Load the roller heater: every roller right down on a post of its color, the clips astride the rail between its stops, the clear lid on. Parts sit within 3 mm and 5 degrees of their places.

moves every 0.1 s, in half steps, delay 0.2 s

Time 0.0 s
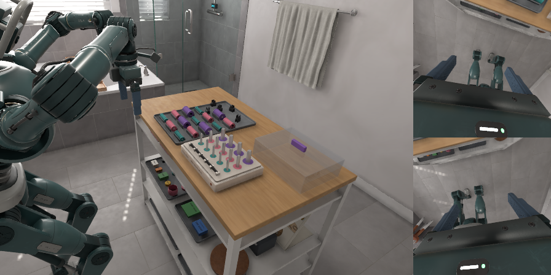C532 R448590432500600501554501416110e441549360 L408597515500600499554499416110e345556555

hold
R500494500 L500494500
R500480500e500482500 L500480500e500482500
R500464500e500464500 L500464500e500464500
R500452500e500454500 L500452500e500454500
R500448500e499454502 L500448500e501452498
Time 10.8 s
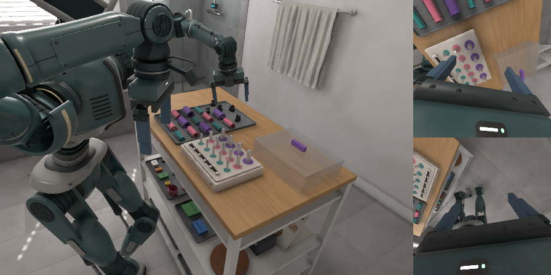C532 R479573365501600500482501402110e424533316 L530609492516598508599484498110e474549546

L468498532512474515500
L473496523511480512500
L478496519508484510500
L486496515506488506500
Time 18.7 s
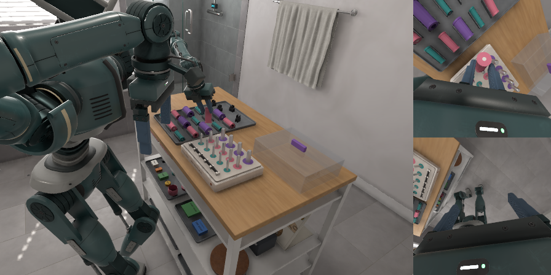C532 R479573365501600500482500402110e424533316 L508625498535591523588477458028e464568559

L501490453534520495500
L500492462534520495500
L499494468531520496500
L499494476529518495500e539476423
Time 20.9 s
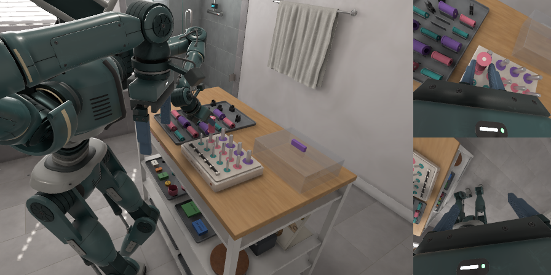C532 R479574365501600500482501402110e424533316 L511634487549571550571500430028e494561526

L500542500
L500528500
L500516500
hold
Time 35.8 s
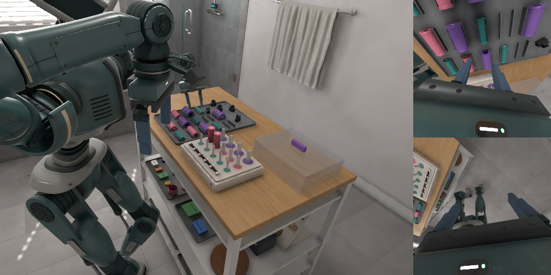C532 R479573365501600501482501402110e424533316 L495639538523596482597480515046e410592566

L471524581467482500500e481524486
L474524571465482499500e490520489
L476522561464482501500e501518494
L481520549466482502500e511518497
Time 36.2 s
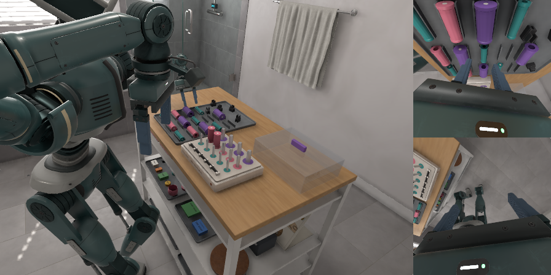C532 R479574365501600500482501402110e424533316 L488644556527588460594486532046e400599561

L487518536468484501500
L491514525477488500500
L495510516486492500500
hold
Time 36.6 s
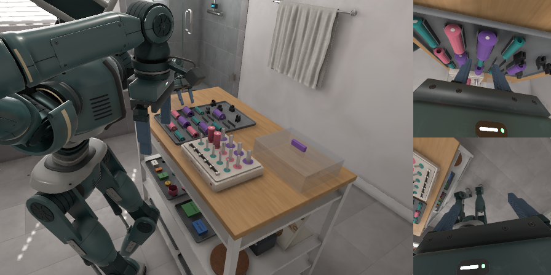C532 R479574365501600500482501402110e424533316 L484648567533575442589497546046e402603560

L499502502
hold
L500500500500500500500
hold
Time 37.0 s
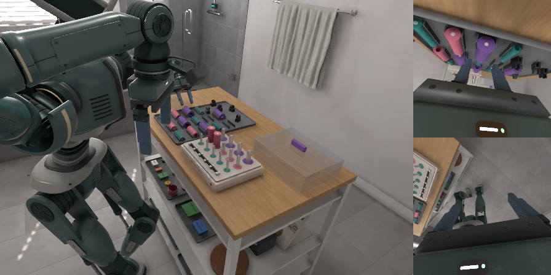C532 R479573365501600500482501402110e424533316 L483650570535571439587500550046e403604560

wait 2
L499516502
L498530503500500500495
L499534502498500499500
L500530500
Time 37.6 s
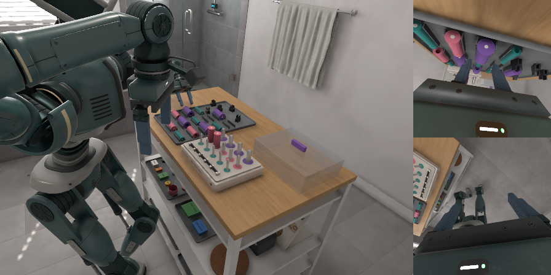C532 R479574365501600500482501402110e424533316 L483652570535571439587500550045e403604560

L498522499
L499514502
hold
hold
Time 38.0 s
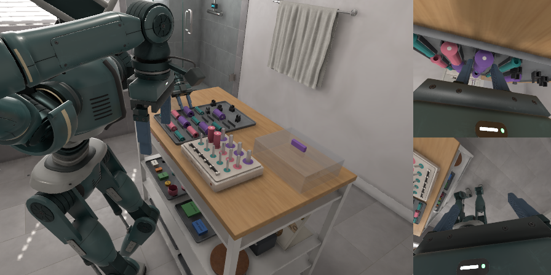C532 R479573365501600500482501402110e424533316 L483658570535570438587500550041e404606560

hold
L500504500501500503460
hold
hold
hold
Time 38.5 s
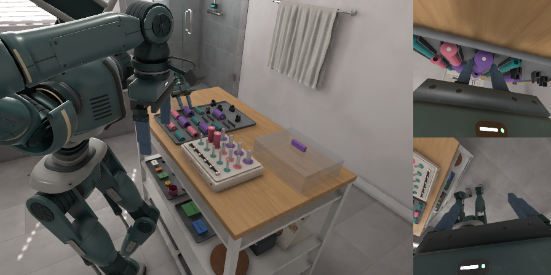C532 R479574365501600500482501402110e424533316 L483658570535570438587500549036e404606560

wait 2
L498494499
L500480500
L503460499
L504448498503500499500
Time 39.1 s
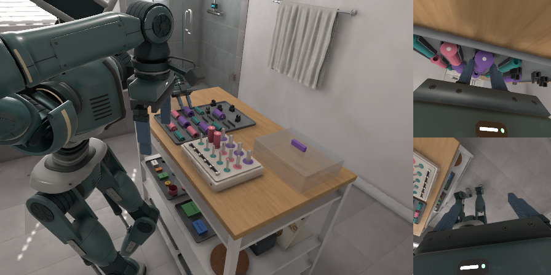C532 R479574365501600500482501402110e424533316 L483657570535570438587500549036e404606560

L510452495506502501500
L522458491511502502500e507488507
L536466485517504503500
L545472481523506505500
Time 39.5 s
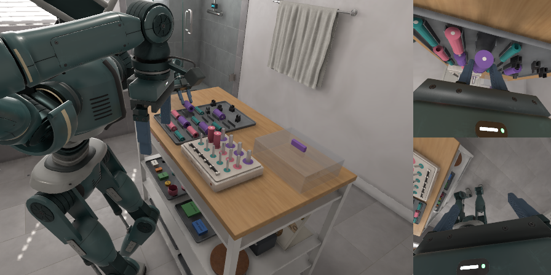C532 R479573365501600500482501402110e424533316 L484648569534572440587500549036e403602561

L556478474528508508500
L563482467531508507500
L570486459531508507500e558468520
L577490452531508507500
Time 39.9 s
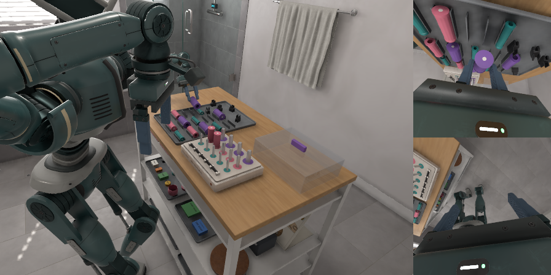C532 R479573365501600500482500402110e424533316 L493642565528582451589496545036e408597564

L579490446531508507500
L579492438532508506500
L575490434532508506500
L567490431531508507500
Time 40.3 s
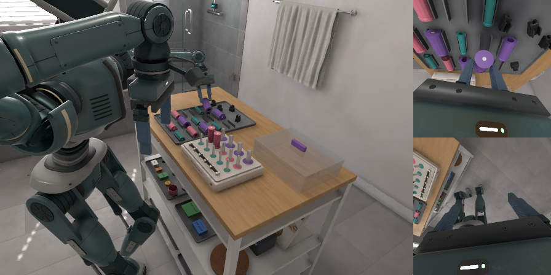C532 R479573365501600500482500402110e424533316 L510639555520593470592492538036e423588568

L560490427531508507500
L553488423531508507500
L547486421531508507500
L542486418531508507500
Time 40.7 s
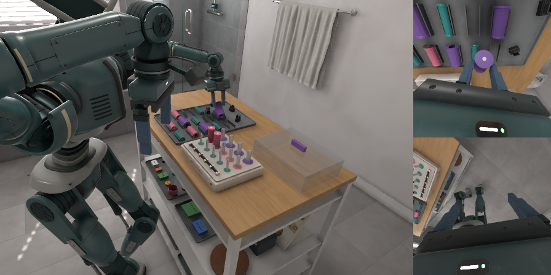C532 R479573365501600500482500402110e424533316 L525638539513599492595490530036e446575567

L534484413531508507500
L529482409531508507500
L521482407531510507500
L516480404531510507500e585462402
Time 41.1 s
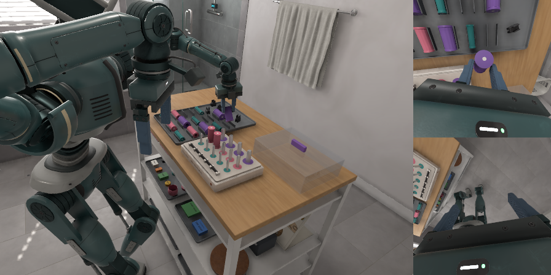C532 R479573365501600500482500402110e424533316 L533635521507599515597490522036e469565555

L508472401531508507500
L502464400531508507500
L496468405531508507500
L492472415532508509500e543482386
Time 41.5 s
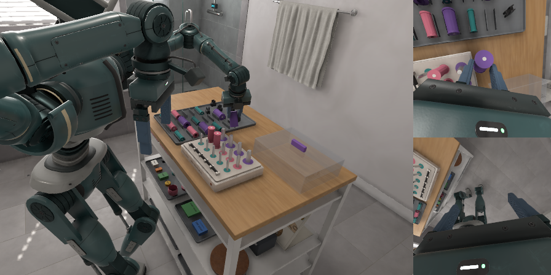C532 R479574365501600500482500402110e424533317 L537630501503593537599492513036e488557534

L489486427531508507500e534484386
L490496437528508508500e525496396
L491498447525506506500
L492494460520506506500
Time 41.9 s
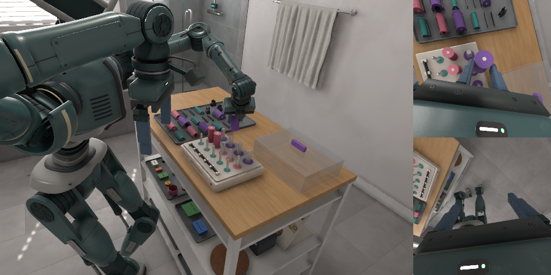C532 R479574365501600500482500402110e424533317 L535625482500582558600496505036e498553510

L494492472514504504500
L496496483508502503500
L497498493
hold
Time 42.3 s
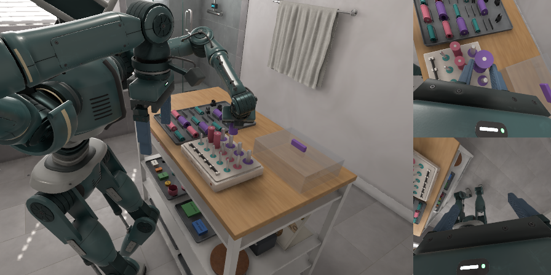C532 R479574365501600500482500402110e424533316 L533624473500572570600500501036e500554495

hold
hold
hold
hold
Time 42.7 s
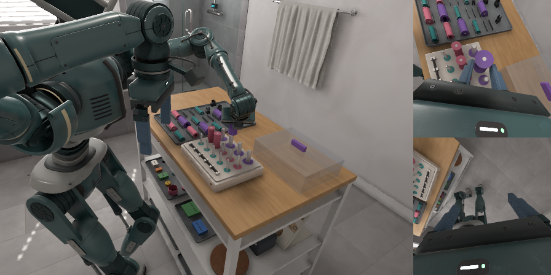C532 R479574365501600500482501402110e424533316 L533624472500571570600500500036e500555494

hold
L500508519
L499518535
L499524532
L499524516
L499524506
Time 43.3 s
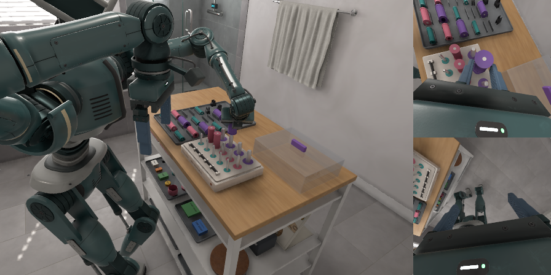C532 R479573365501600500482501402110e424533316 L533626476500571570600500500036e500555497

L499528502
L500538500498502499500
L501548498e506522487
L500548500
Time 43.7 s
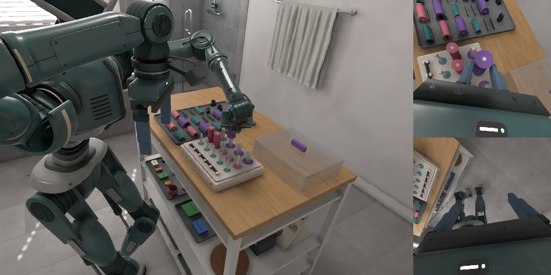C532 R479573365501600500482501402110e424533316 L533632478500571570600500500036e501558498

L500540500
L500528500
L501516498
L501506498
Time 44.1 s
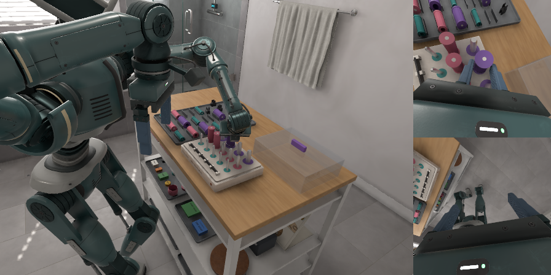C532 R479573365501600500482501402110e424533316 L533642478500571570600500500036e502563496

hold
hold
L500500500500500500510
L500500500500500500509
hold
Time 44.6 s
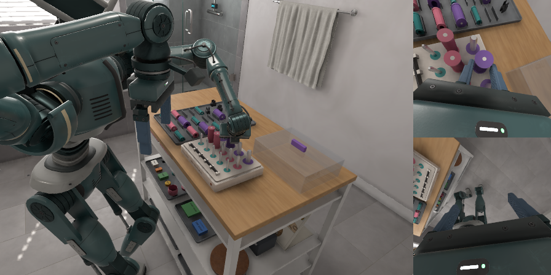C532 R479573365501600500482501402110e424533316 L533643478500571570600500500036e502565496

hold
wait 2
L500488500
L500472500
L499458502
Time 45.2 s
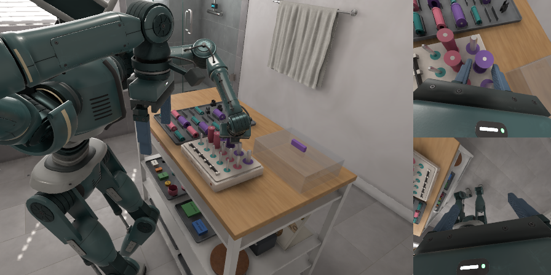C532 R479574365501600500482501402110e424533316 L533643478500571570600500500045e502565496

L496454502496498500500
L493460507488496497500
L488470516480494494500
L479480527472492492500e477468578
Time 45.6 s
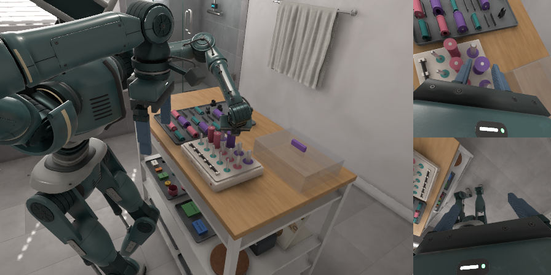C532 R479574365501600500482501402110e424533316 L532634478500573568600499500045e501560498

L473488532467490493500
L467496541465490492500
L459502550463490491500
L451506559461490490500
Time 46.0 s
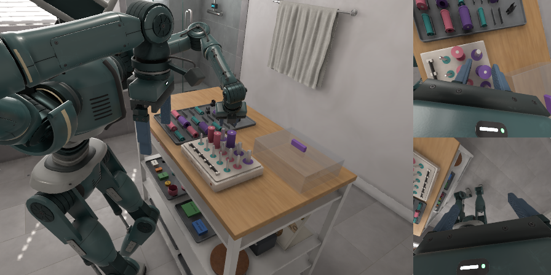C532 R479574365501600501482501402110e424533316 L528630484501586551600494507045e497554515

L445512562461490490500
L441516567463490491500e394558632
L442518570463490491500
L441522572463490491500
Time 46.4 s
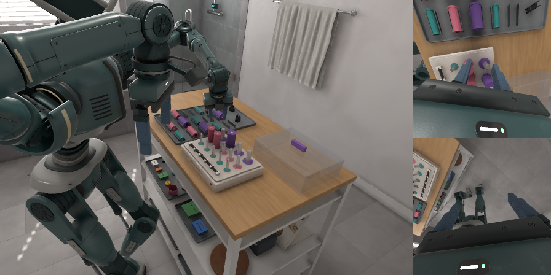C532 R479573365501600501482501402110e424533316 L517631496506597525598490517045e481556542

L440524569463490491500
L440526569464490494500
L442528570462490493500e327590528
L442528570463490491500
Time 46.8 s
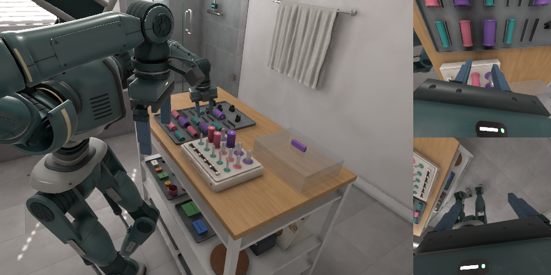C532 R479574365501600501482501402110e424533316 L504636511512599498596489527045e451572565

L440530569463488491500
L442528565463490491500e357560464
L448528560463490491500e388552456
L457526553463490491500e412546456
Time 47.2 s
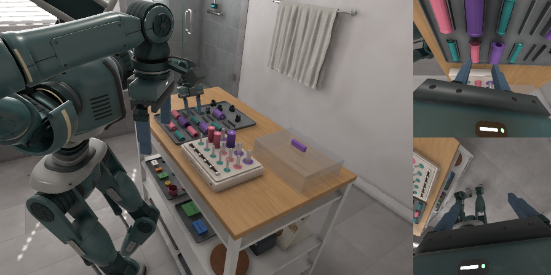C532 R479573365501600501482501402110e424533316 L492642526520594472592491537045e413590567

L463524543465490492500e439536462
L469522535465492492500e456518472
L476520527468492491500e471506482
L484516518475494494500e484498492
